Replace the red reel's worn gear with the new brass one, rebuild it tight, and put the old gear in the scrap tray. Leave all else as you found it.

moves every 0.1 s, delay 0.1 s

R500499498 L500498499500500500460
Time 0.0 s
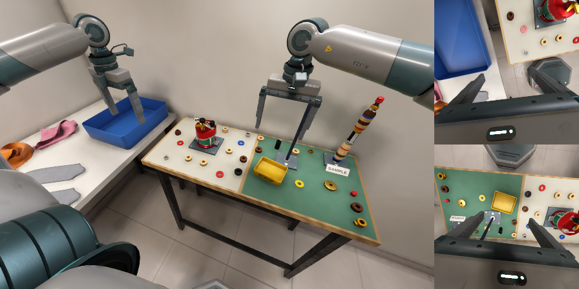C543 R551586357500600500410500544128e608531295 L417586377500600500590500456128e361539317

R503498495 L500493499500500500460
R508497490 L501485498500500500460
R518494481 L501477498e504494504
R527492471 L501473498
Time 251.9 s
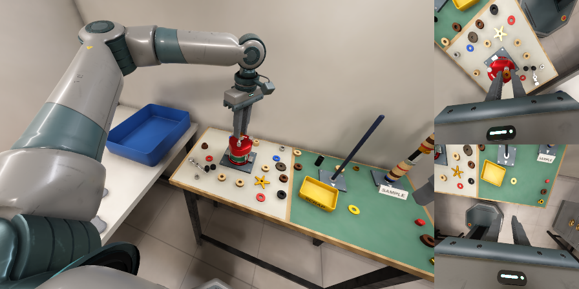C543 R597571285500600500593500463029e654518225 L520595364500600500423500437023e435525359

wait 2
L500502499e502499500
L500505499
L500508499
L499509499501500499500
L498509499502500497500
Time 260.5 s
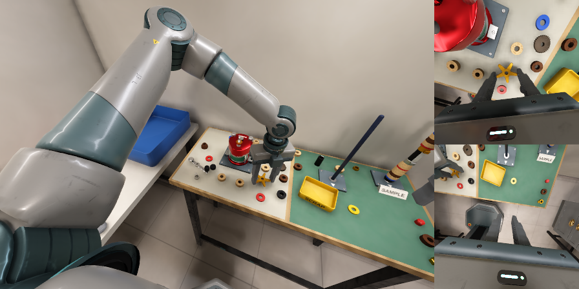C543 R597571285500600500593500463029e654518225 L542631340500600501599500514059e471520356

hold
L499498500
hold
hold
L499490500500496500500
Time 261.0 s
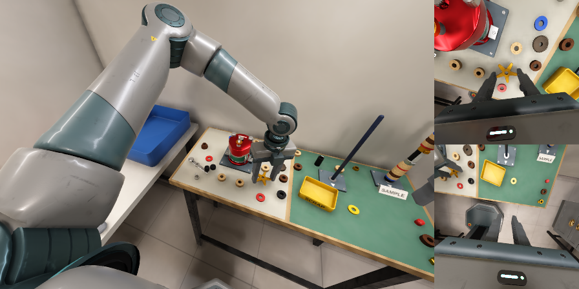C543 R597571285500600500593500463029e654518225 L542629340500600500599500514059e471518355

L499480500500491499500
L498463501500482499500
L496450502500475500500
L492442507500469500500e481464487
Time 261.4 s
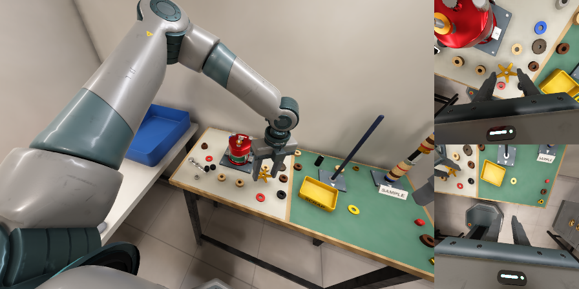C543 R597571285500600500593500463029e654518225 L542624340500600500597500522059e469515354

L486441513499466500500e476464486
L479445522499465500500
L473451530499465500500
L468458536500466500500
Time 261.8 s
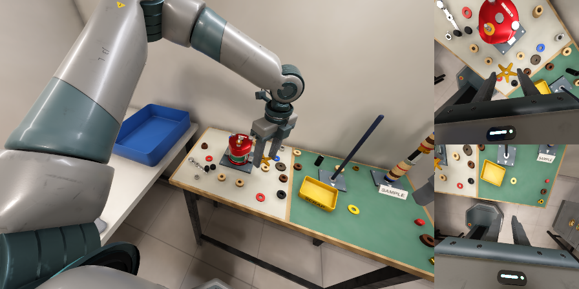C543 R597571286500600500593500463029e654518225 L538605344500600500582500557059e461502350

L466464539500467500500
L467470537501470500500
L470477533501472500500e475491494
L476493526501474501500e485495497
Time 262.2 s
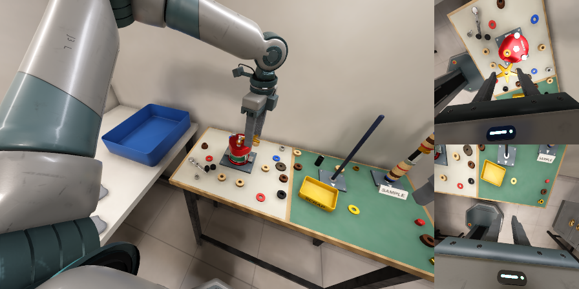C543 R597571286500600500593500463029e654518225 L528592356501600500555500584059e448497347

L483508519500475501500e494500500
L490518510500482501500
L495519504500490500500
L498512500
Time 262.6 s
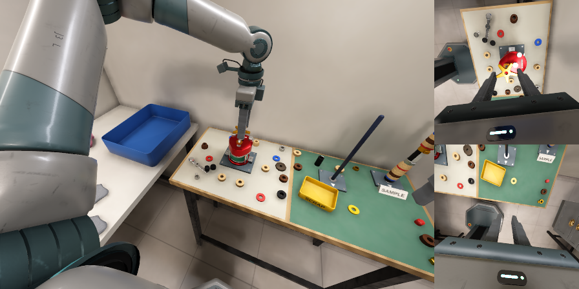C543 R597571286500600500593500463029e654518225 L522592364500600500528500596059e443496347

hold
hold
hold
hold
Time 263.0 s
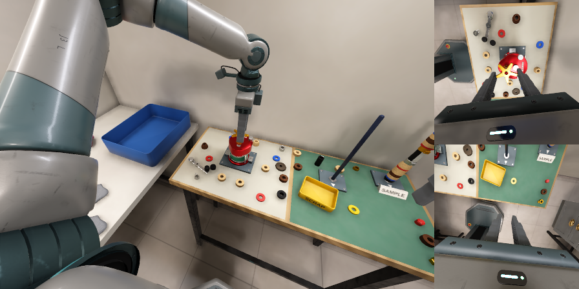C543 R597571285500600500593500463029e654518225 L521595364500600500526500597059e444497347

L500502500
L500506500
L500509499
L499510499
L499509500497499501500
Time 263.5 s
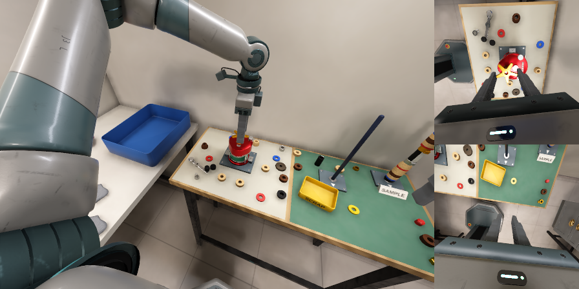C543 R597571286500600500593500463029e654518225 L522597364500600500526500597059e444498348

L500507501495500501500
L500506501495500501500
L500505500
L499504499
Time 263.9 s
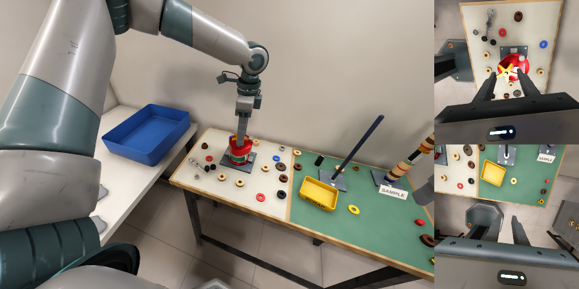C543 R597571286500600500593500463029e654518225 L522600364499600495526505597059e445501350

L499502498
L498502497
L498502496
L498503496502500499500
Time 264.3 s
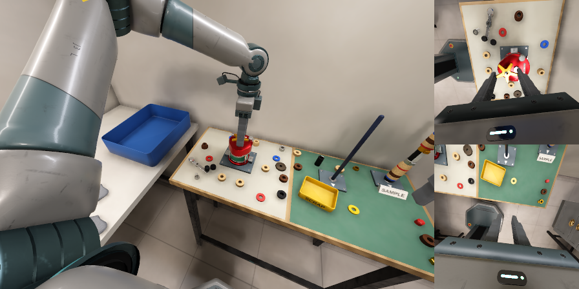C543 R597571286500600500593500463029e654518225 L522601364499600495526505597059e445501350

L499502498504500499500
L499500499504500499500
L500500500503500499500
L500501500
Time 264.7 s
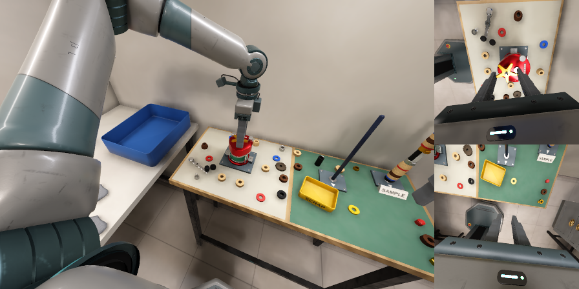C543 R597571285500600500593500463029e654518225 L521602364500600499526501597059e445500349

L500503500
hold
hold
L499501499501524500500e499506504
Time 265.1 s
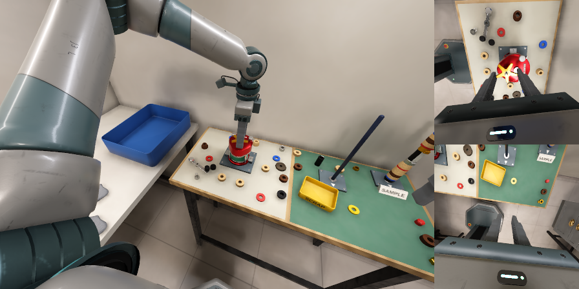C543 R597571286500600500593500463029e654518225 L522602364500600500526500597059e445500350

L498501498501548500500
L497501497501569500500e491519510
L497501497500575500500
L496501498500576500500e491522510
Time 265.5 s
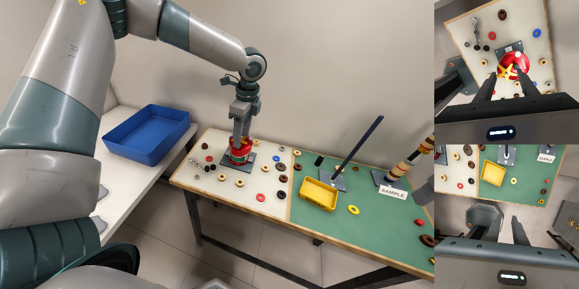C543 R597571286500600500593500463029e654518225 L521603364500600500562500578059e443503351

L496501498500576500500e491522510
L496501499500576500500e492521509
L496501500500577500500e492521509
L496501501500576500500e493521508
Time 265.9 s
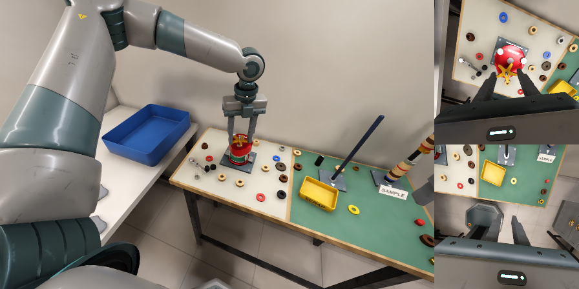C543 R597571286500600500593500463029e654518225 L520603363500600500600500502059e439510354

L496501501500575500500e494521508
L497501502500573500500e495519507
L497501502500573500500
L498501503501573500500e497517506
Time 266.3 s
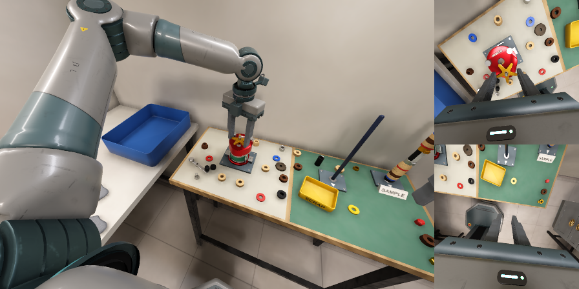C543 R597571286500600500593500463029e654518225 L519603364500600500567500426059e436516356

L499501503501573500500
L499501503500573500500e499515505
L500501503500573500500
L501501503500573500500e501513504
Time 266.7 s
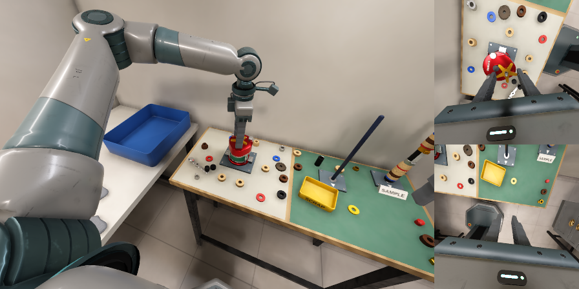C543 R597571286500600500593500463029e655518225 L519603365500600500489500401059e435521358

L501501503500573500500
L502501502500573500500
L502501501500573500500e503513504
L502501501500573500500
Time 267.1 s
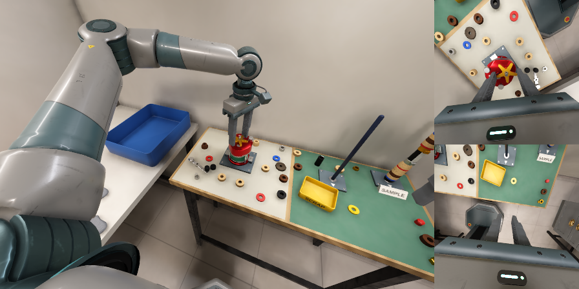C543 R597571286500600500593500463029e654518225 L519603366500600500419500441059e435525359

L503501500500573500500e504510503
L503501499500573500500
L503501499500574500500e504511503
L502501498500575500500
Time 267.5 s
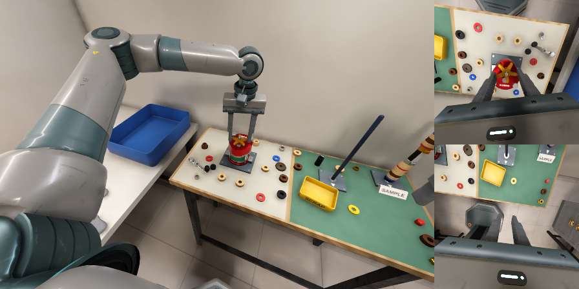C543 R597571286500600500593500463029e654518225 L520603366500600500402500521059e436529360

L502501497500576500500e503511503
L501500497500568500500
L500498498500545500500
L500496499500522500500
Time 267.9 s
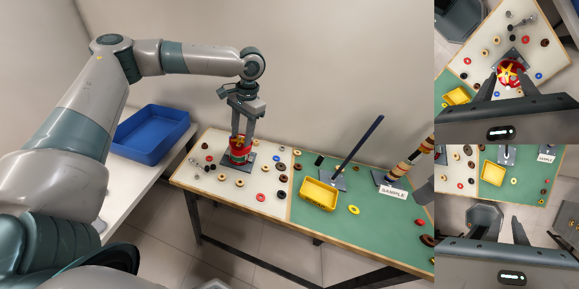C543 R597571286500600500593500463029e654518225 L521603365500600500451500587059e436532361

hold
hold
hold
L500496500500500500513
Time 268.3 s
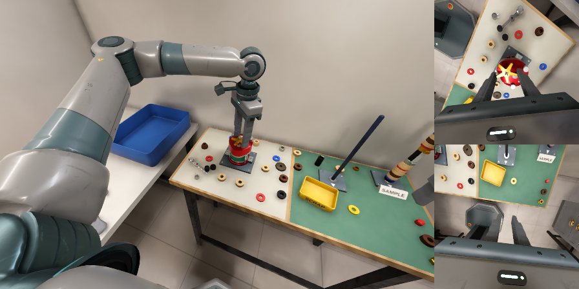C543 R597571285500600500593500463029e654518225 L521603365500600500469500595059e437533361

hold
hold
hold
L499500500500499499500
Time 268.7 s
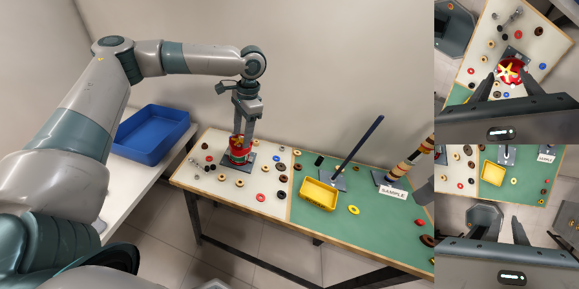C543 R597571285500600500593500463029e654518225 L522602365500600500469500595072e437533361

L498501500501482499500
L497502501501459500500e499495499
L497502501500439500500
L497501502500430500500e501490498
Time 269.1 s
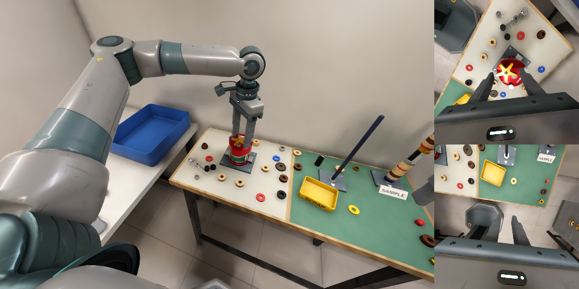C543 R597571285500600500593500463029e654518225 L521602365500600500453500588072e436532361

L497500501500428500500
L496499501500428500500e499489497
L495499500500428500500e498490497
L495499499500427500500e498490497
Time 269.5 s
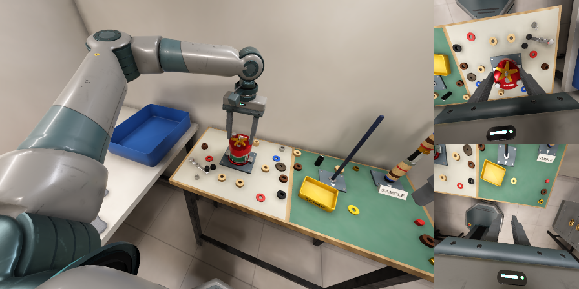C543 R597571285500600500593500463029e654518225 L521603366500600500404500526072e436529360

L496499498500427500500e498490497
L496499498500427500500e500490497
L497499497500428500500e501490497
L497499496500428500500
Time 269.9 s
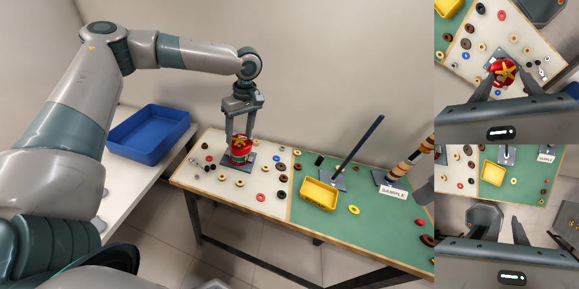C543 R597571285500600500593500463029e654518225 L519603366500600500416500445072e435525359

L498499496500428500500e502489497
L498499496500427500500e503488497
L499499496500427500500e504486496
L500499495500427500500e505486496
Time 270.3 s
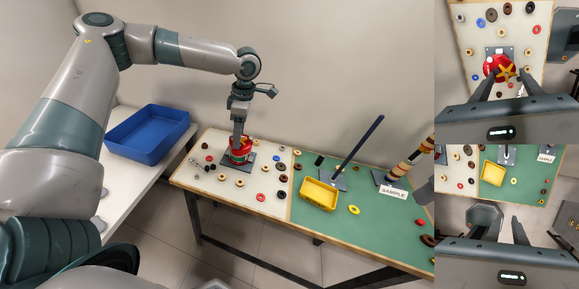C543 R597571286500600500593500463029e654518225 L519603365500600500485500401072e435521358

L500499496500428500500e506487496
L501499496500428500500e507487496
L502499497500428500500e508486495
L503499497500427500500
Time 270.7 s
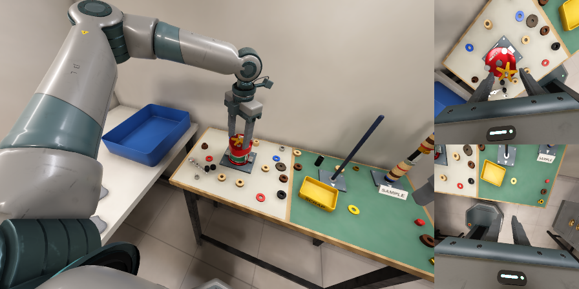C543 R597571286500600500593500463029e654518225 L519603364500600500563500423072e436516356

L503499498500427500500e510484494
L503499498500427500500
L503499499500428499500e511482493
L502499500500429499500
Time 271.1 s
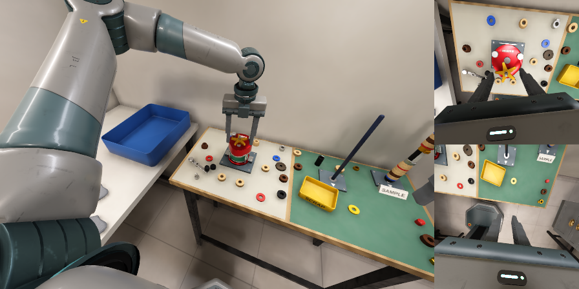C543 R597571286500600500593500463029e654518225 L520603363500600500600500496072e439510354

L501499501500446499500
L500499500500469500460
L500499500500489500460
L499499500500498500460
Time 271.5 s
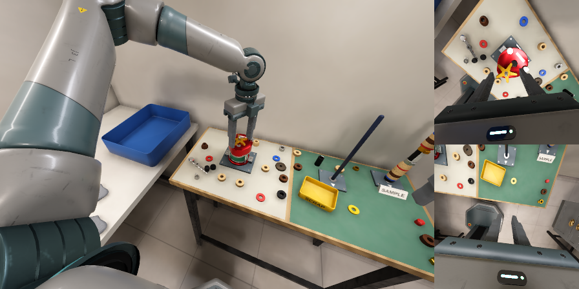C543 R597571286500600500593500463029e654518225 L521603363500600500581500559072e441506352

L500499500500500500490
L500499500500502500490
L499499499501520500490
L498499499500543500500e495511505
L497499499500563500500
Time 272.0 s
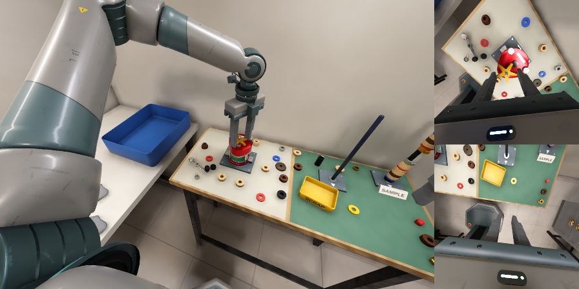C543 R597571286500600500593500463029e654518225 L521603363500600500582500557059e442506353

L496499499500572500500e491518508
L496499500500575500500e492519508
L496499501500576500500e492520508
L496499501500576500500e493519507
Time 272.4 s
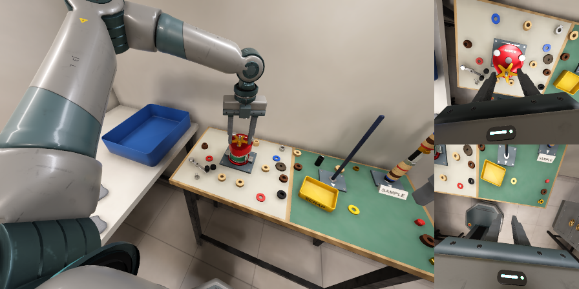C543 R597571286500600500593500463029e654518225 L520603363500600500599500485059e439511355

L497499502500576500500e494519507
L497499503500575500500
L498499503500575500500e497517506
L499499503500574500500
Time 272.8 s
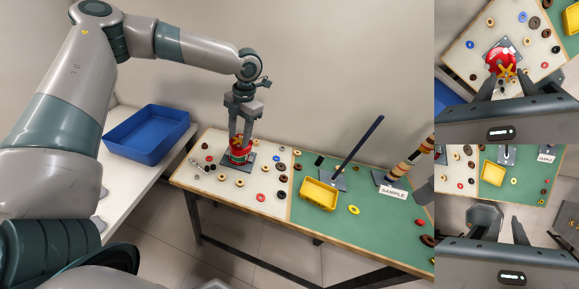C543 R597571286500600500593500463029e654518225 L519603364500600500552500414059e436517357

L499499503500573500500e499513504
L500499503500572500500
L501499503500571500500
L501499502500572500500e502513504
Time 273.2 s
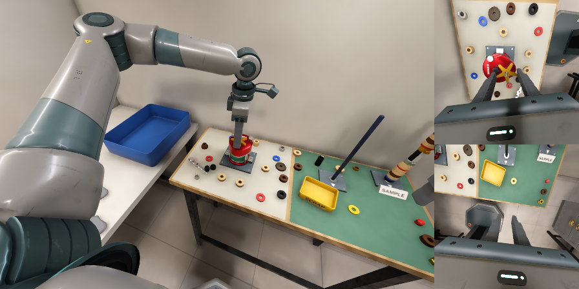C543 R597571285500600500593500463029e654518225 L519603365500600500470500405059e435522358

L502499502500573500500
L502499501500574500500e505512504
L503499501500575500500
L503499500500575500500e505509503
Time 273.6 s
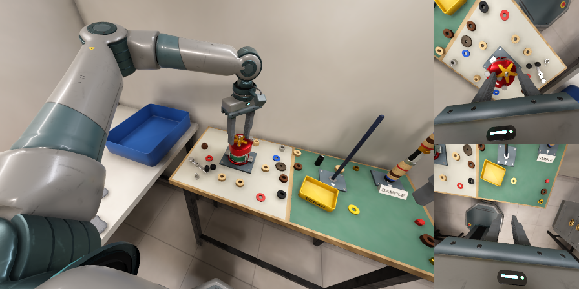C543 R597571285500600500593500463029e654518225 L519603366500600500409500459059e435526360

L503499499500575500500
L503499498500575500500
L502499498500575500500e504511503
L502499497500575500500
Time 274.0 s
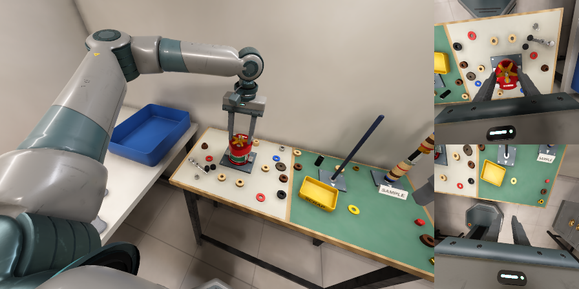C543 R597571285500600500593500463029e654518225 L521603366500600500410500543059e436530361

L501499497500574500500e503508502
L500499497501560500500
L500499498501537500500
hold
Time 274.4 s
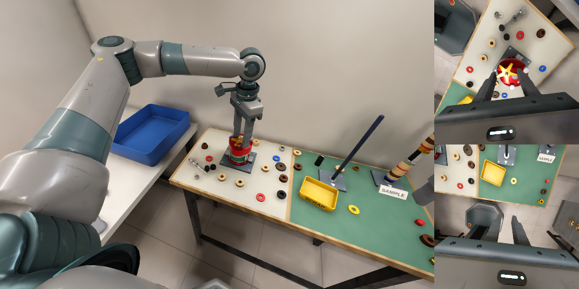C543 R597571285500600500593500463029e654518225 L521603365500600500471500596059e437533361

hold
hold
L499499500500500500513
hold
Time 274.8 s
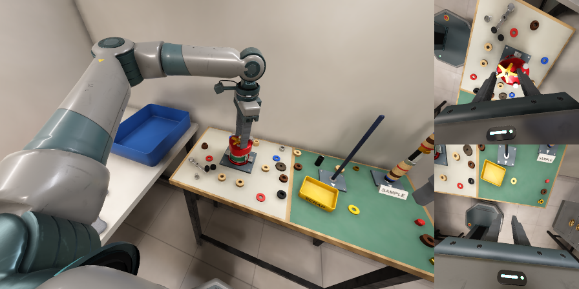C543 R597571286500600500593500463029e654518225 L522603365500600500485500599059e437533361

hold
L499499500501485500500
L499499501501462500500e500495499
L498499502501442500500
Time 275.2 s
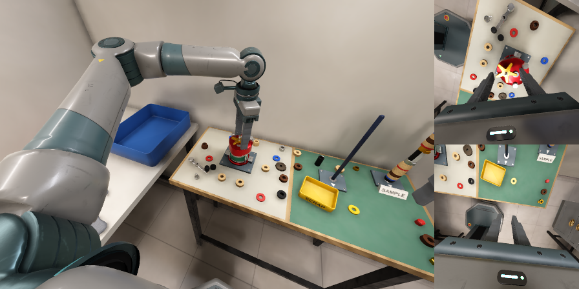C543 R597571285500600500593500463029e654518225 L521603365500600500482500598072e437533361

L497499502500431500500
L497499502500428500500e498491498
L496499502500428499500
L496499501500428499500
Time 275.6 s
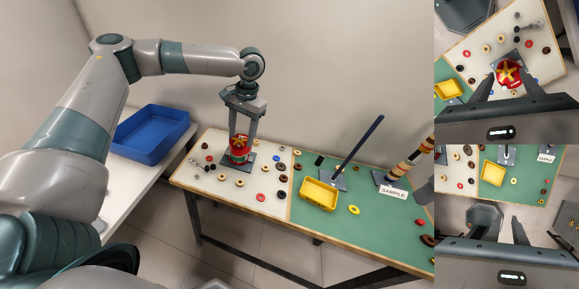C543 R597571285500600500593500463029e654518225 L521603366500600500422500562072e436531361

L495499499500428500500e499492498
L496499498500427500500e500489497
L496499498500427500500e501488497
L496499497500427500500e500489497
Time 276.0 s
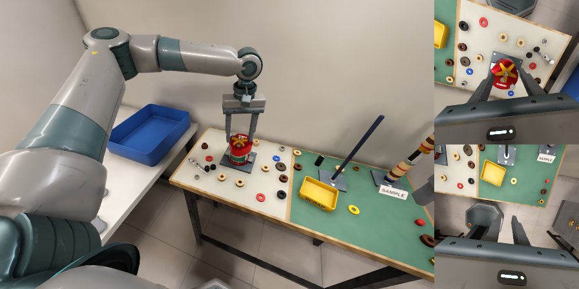C543 R597571285500600500593500463029e654518225 L520603366500600500401500484072e435528360

L496499497500428500500e501489497
L497499497500428500500e502489497
L498499496500428500500
L499499496500427500500e503489497
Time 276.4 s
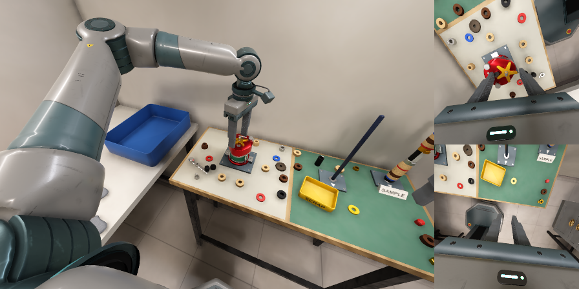C543 R597571285500600500593500463029e654518225 L519603365500600500446500416072e435523359

L499499495500427500500e504487496
L500499496500427500500e505486496
L500499496500428500500e506486496
L501499496500428500500e507486496
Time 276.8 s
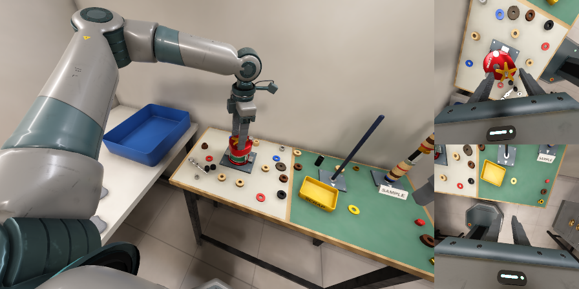C543 R597571285500600500593500463029e654518225 L519603364500600500528500404072e435519357

L502499497500428500500e508485495
L503499497500427499500
L503499498500427499500e509485494
L502499499500427499500
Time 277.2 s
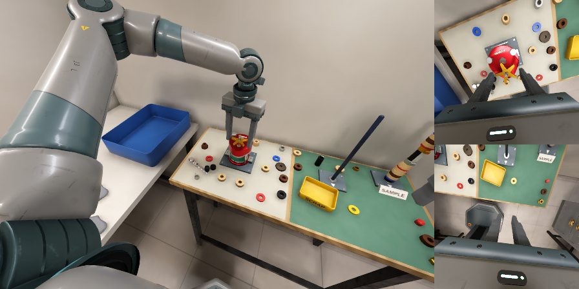C543 R597571285500600500593500463029e654518225 L520603363500600500590500456072e438514356

L502499499500428500500e512483493
L502499500500442500500
L501499500500465500460
L500499500500486500460
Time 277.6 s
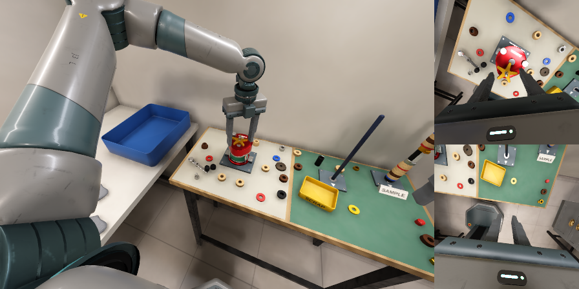C543 R597571286500600500593500463029e654518225 L521603363500600500594500535072e440508353

L500499500500496499460
L500499500500499499490
L500499500500500500490
L499499499500515500490
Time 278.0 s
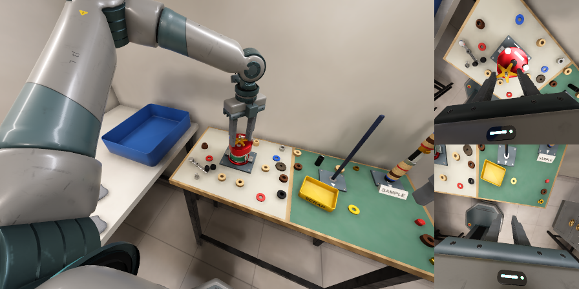C543 R597571286500600500593500463029e654518225 L521603363500600500588500547059e441507353

L498499499500538500500e496510505
L497499499500559500500
L496499499500569500500e492517507
L496499500500572500500e492518507
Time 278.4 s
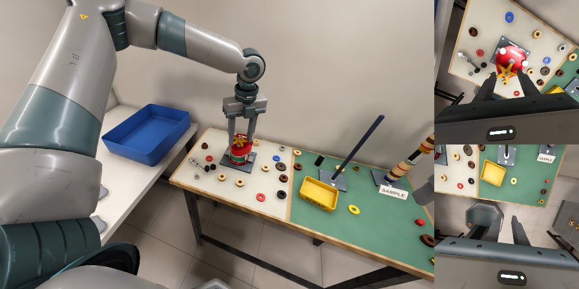C543 R597571286500600500593500463029e654518225 L520603363500600500599500516059e440510354

L496499501500573500500e493518507
L496499501500573500500e494518507
L497499502500573500500e495517506
L497499502500573500500
